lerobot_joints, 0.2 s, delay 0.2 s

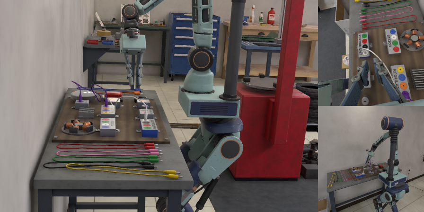R joints 5 -1 20 128 38 56 -106, 325 227 177, -7 50 -86, 99 15 0, 18. Torso joints 306. Base. Camera 440 2002 548, -12 -96 -25, -99 11 5
{"j1.pos": 4.8, "j2.pos": -1.1, "j3.pos": 19.9, "j4.pos": 127.9, "j5.pos": 37.8, "j6.pos": 55.8, "j7.pos": -105.8, "grip.pos": 13, "t1.pos": 305.9, "forward.pos": 0.0, "left.pos": 0.0, "turn_left.pos": 0.0}

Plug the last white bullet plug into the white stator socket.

{"j1.pos": 6.0, "j2.pos": -0.6, "j3.pos": 18.8, "j4.pos": 121.0, "j5.pos": 15.5, "j6.pos": 60.4, "j7.pos": -91.0, "grip.pos": 13, "t1.pos": 305.9, "forward.pos": -0.1, "left.pos": -0.1, "turn_left.pos": 0.0}
